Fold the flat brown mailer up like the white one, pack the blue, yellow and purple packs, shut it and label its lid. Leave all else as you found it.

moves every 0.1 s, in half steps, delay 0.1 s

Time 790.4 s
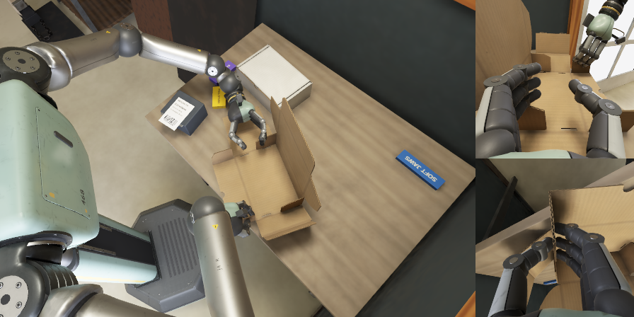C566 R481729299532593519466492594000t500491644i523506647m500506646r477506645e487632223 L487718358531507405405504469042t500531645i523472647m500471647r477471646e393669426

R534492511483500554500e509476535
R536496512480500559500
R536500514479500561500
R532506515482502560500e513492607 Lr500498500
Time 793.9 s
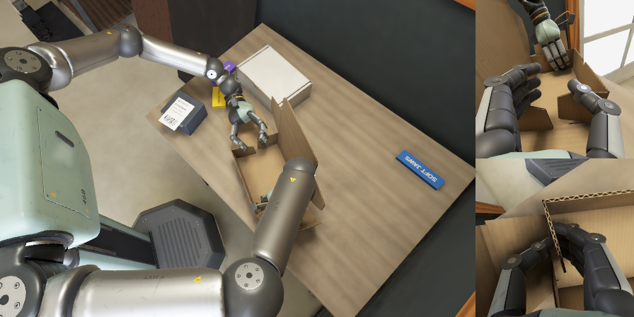C566 R501735306472596500471491595007t500489642i523509646m500513646r477517648e490628249 L487720358533506406408525470040t500529645i523472647m500471647r477472647e393670426

Rt500483502i500515500m500512500r500509499
Rt500489501i500510500m500508500 L490516498r500501500
Rt500494501m500505500 Lt500509501
Rt500496501
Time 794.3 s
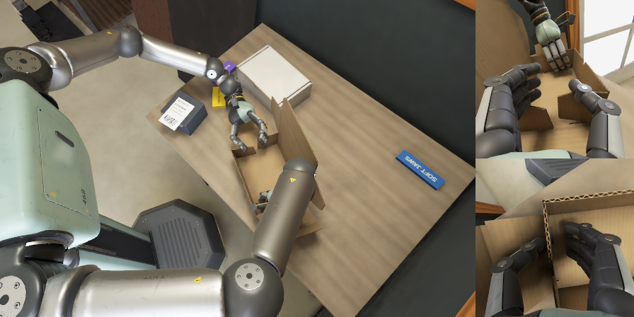C566 R501735306472596500471491595034t500473644i523525646m500525646r477526646e490628249 L487720358533506406408525470042t500531645i523472647m500471647r477472647e392670426

hold
R498482498500500498500t500497501 L492516498
R495456495t500497501 L494516499502498498500t500508500
R497428495502500498500t500499500 L495518497505496497500
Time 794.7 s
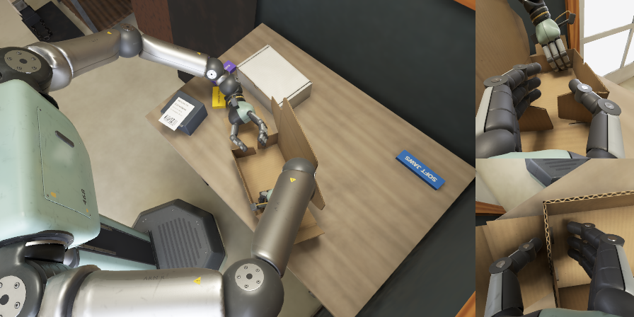C566 R501732306472596501471491595038t500471645i523526646m500526646r477527646e490625247 L487720358533505406408525470042t500531645i523472647m500471647r477472647e392670426

R499408494505500497500t500501500 L495518497505496497500
R513402488522502494500 L496518497r500501499
R525406477543502490500e478466367 L498518498503498496500t500508501
R536416463557502489500e461486335
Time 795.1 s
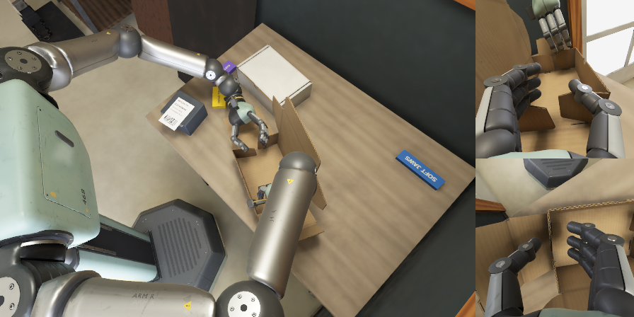C566 R502713305476596512471481594038t500471645i523526646m500526646r477527646e488616228 L488720358535506406409527468042t500531645i523472647m500471647r477472647e392671426

R540424453561502492500
R548446434559504500500 Lt500507501
R557474412557502510500
R556510395548500514500 Lr500501500
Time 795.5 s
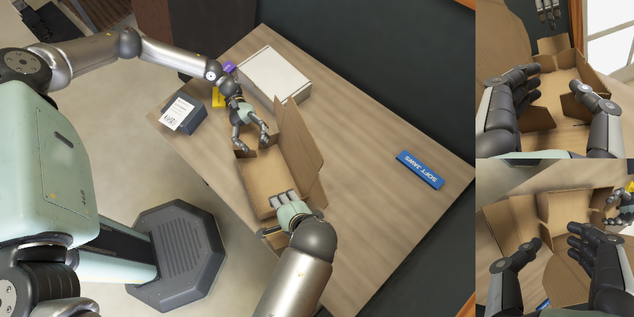C566 R512698293480583553472444578038t500471645i523526646m500526646r477527646e475621198 L489720357535506407410529468042t500531645i523472647m500471647r477472646e392671425

R549540394532500513500
R530570424517500508500 Lt500506500
R514594460507502504500e514536513
R500600498
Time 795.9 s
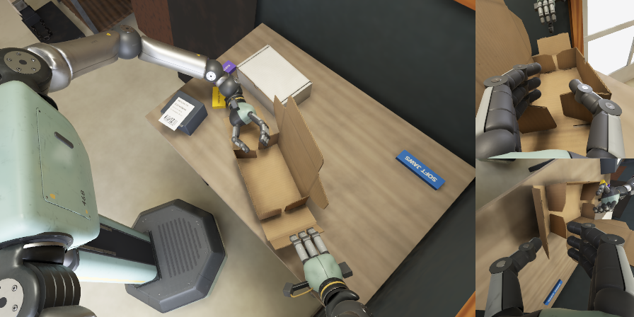C566 R521709274475567569477426563038t500471645i523526646m500526646r477527646e473629195 L489720357535506407410529468042t500531645i523472647m500471647r477472646e392671425

R491592525500500500500 Lt500506501
R482564545 Lr500501501
R475528560
R474494568502500498500 Lt500506501
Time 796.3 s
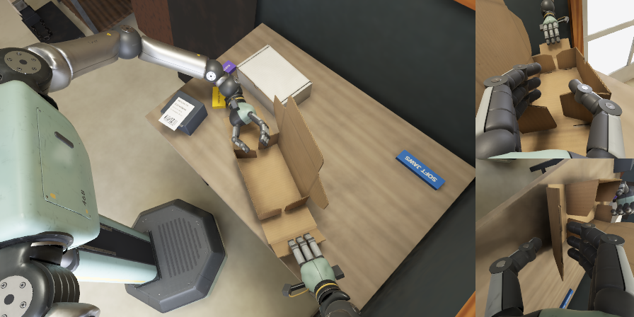C566 R519726280474567570477426563038t500471645i523526646m500526646r477527646e476636200 L489720357535506407410529468042t500531645i523472647m500471647r477471647e392671426

R474476566504502501500
R474472564504502501500
R477478563504500501500
R476488565e516500524 Lr500502499
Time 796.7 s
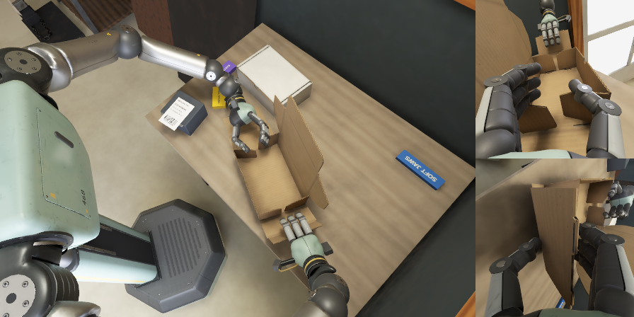C566 R514722294474565572478424561038t500471645i523526646m500526646r477527646e476637201 L489720357535506407410529468042t500530645i523472647m500471647r477471647e392671425

R474498564498500500500e519502528 Lt500506501
R476510556488500498500t500502499i500501500r500501500
R478524547477500493500t500510498i500497500m500496500r500496500
R483530535467498491500t500519495i500491498m500491498r500491498 Lt500506501
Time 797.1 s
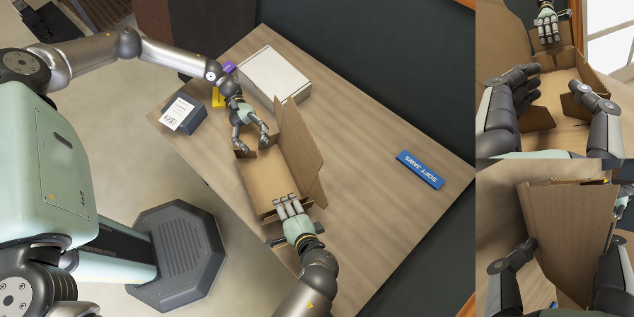C566 R510718305477569568476428565045t500466645i523530646m500529647r477531646e480635206 L488720357535506407410529468041t500530645i523472647m500471647r477471647e392671425

R485534525461498490500t500528491i500485497m500486496r500485497
R489540516463504480500t500530490i500484497m500485496r500484497
R494542511470510469500i500487498
R495544505475512462500t500527491m500491499
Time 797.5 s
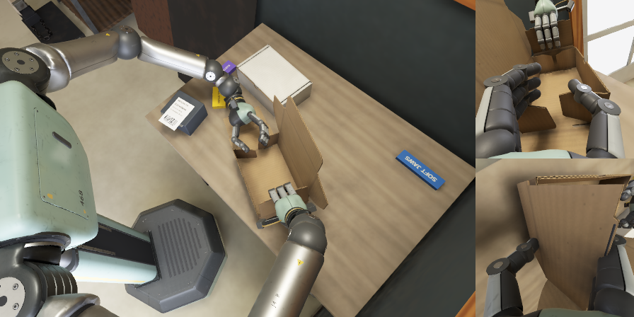C566 R509719309487586549470449581036t500469644i523525645m500522644r477525644e484630214 L488720357535506407410529468041t500530645i523472647m500471647r477471647e392671425

R493546505479512455500t500524492i500492499m500495500r500494499 Lt500507500
R491542504486508448500t500520494i500494499m500498500r500498500e505510517
R491534506492504439500t500518496i500496500m500500501r500501501e503518513
R493520507498500432500t500519496i500497500m500501501r500502501e502526511
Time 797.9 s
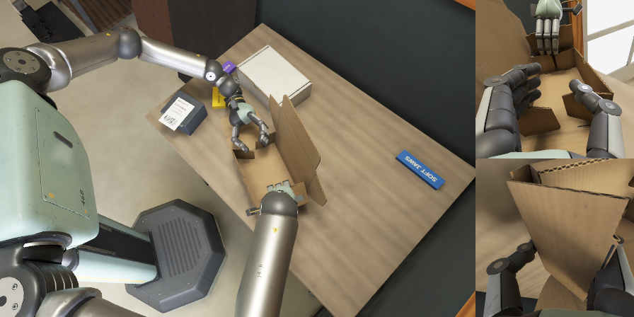C566 R511723310522594528470479593029t500470644i523522644m500517644r477518644e487628223 L488720357535506407410529468043t500532645i523472647m500471647r477472646e392671425

R503498507502502429500t500496503i500505503m500508503r500507503e503526513
R499492504503502435500t500489503i500507502m500509502r500507502 Lt500498500i500502500m500502500r500502500
R494496501506502440500t500487504i500506502 Lt500493498i500504499m500504499r500504499
R493500496509500449500t500491502e500516512 Lt500489498i500505499m500505499r500506499
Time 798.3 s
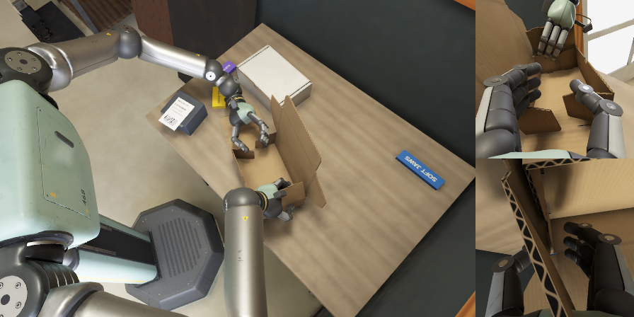C566 R513721312561575526466495594034t500473645i523524646m500524646r477524646e488632227 L488720357535506407410530468042t500531645i523472647m500472647r477471646e392671426

R491504496509500459500e506496522 Lt500491498r500505499
R489512492503500468500t500501500e508488532 Lt500496500i500501500m500501500r500502500
Rt500503499e510482541 Lt500501500i500498500m500499500
Rt500506498 Lt500504501m500498500r500499500
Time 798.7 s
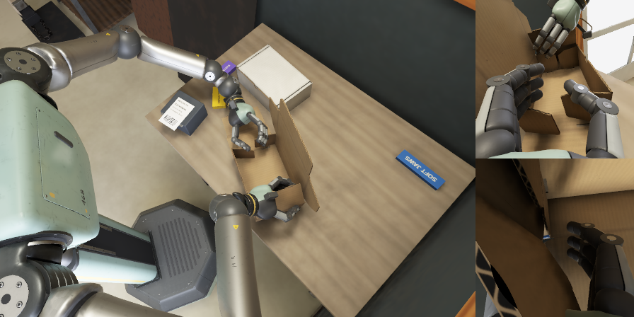C566 R513722307572565526468498595045t500464646i523527647m500527646r477526646e486635222 L488721357536506407410530468029t500522643i523476646m500476646r477474646e392671425

Rt500509498 Lt500507502i500496501m500497501r500499501
Rt500509498 Lt500507502m500497501r500498501
Rt500510498
Rt500507498i500503499m500503500r500504500
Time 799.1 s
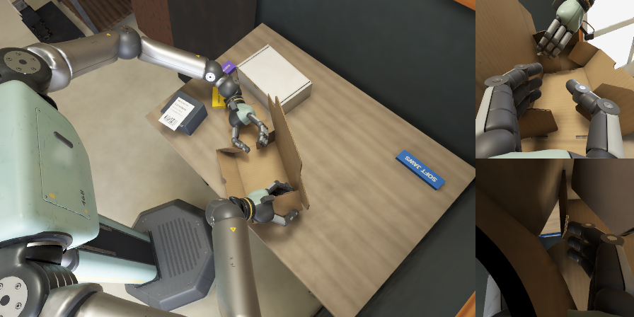C566 R513720309575561527466501594044t500466645i523527647m500527646r477526646e487633226 L488721357536506407410530468038t500528645i523473647m500473647r477471647e392671425

R485496511506502501500t500504499i500507500m500506500r500507500 Li500499500
R476478507508504512500t500499499i500510500m500510500r500510500e493532476
R470464498509504518500t500493499i500511500m500511500r500512500 Lr500501499
R471452490508504522500t500487500i500511500m500512500r500512500 Lr500502499
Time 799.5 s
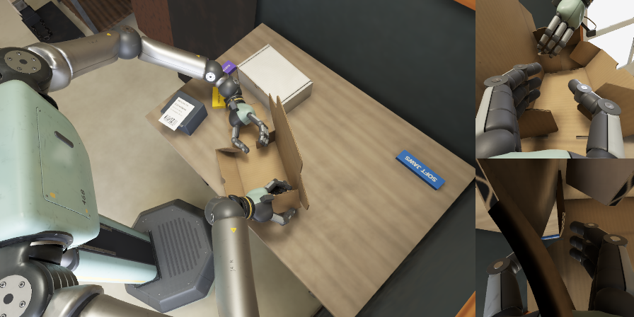C566 R510717310570566528467495594048t500468644i523534647m500534646r477533646e485638221 L488721357536506407410530468040t500530645i523472647m500472647r477470647e392671426

R473452484507506526500i500508500m500508500
R473456480505506527500
R480462479504504529500t500496500 Lr500502500
R488466477507500534500
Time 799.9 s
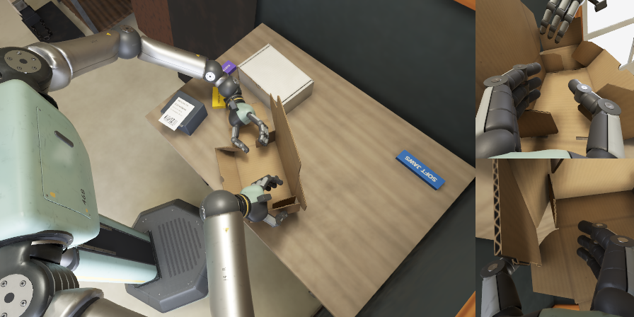C566 R503708307556577529472485595069t500457645i523542647m500543646r477543646e484633215 L488721357536506407410530468040t500530645i523472647m500472647r477471646e392671426

R497474477513494535500
R505480476517488534500
R511484476517486534500 Lr500503500
R511484478517486536500
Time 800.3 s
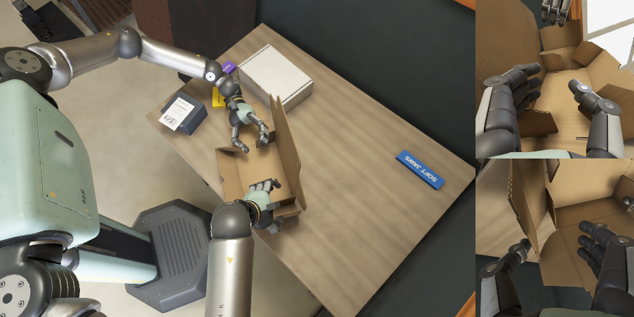C566 R503702302533586540473468591070t500455645i523543647m500543646r477543646e476631199 L488721357536506407410530468040t500530645i523472647m500472647r477471646e392671425

R510484480517486534500
R510484480519486535500
R509486477519486535500
R509486477517486534500
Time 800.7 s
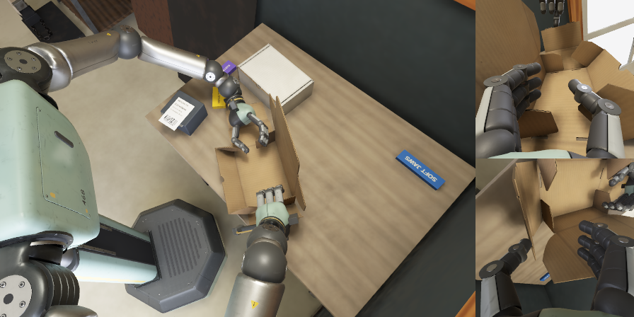C566 R505699298505584554474449582070t500455645i523543647m500543646r477543646e470630191 L488721357536506407410530468040t500530645i523472647m500472647r477472647e392671425

R506488483514490530500
R504490489512492523500
R502494492507494514500
hold
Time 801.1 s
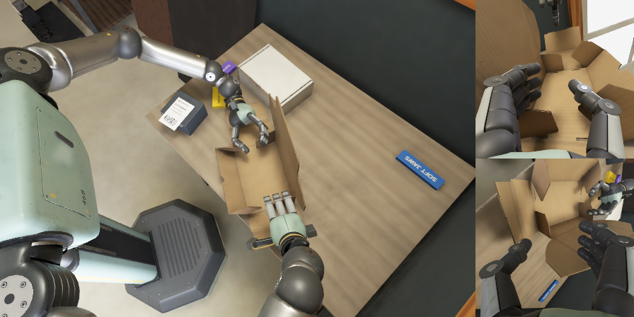C566 R506696294485577562480436574070t500455645i523543647m500543646r477543646e470631191 L488721357536506407410530468040t500530645i523472647m500472647r477472647e392671425

hold
hold
hold
hold
R502498500 L498508500499498504500 B499502499
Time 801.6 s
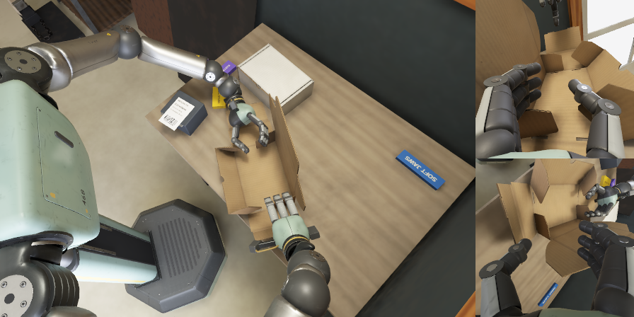C566 R506696294484576562480436574070t500455645i523543647m500543646r477543646e470631191 L488721357536506407410530468040t500530645i523472647m500472647r477472647e392671425

R506498501500498500500 L500508500 B498504497
R508498502 L500506500499498504500r500501500 B498507495
R510500502498498500500 L502506500 B497509493
R514500501498496500500 L504508499497496504500 B496511491
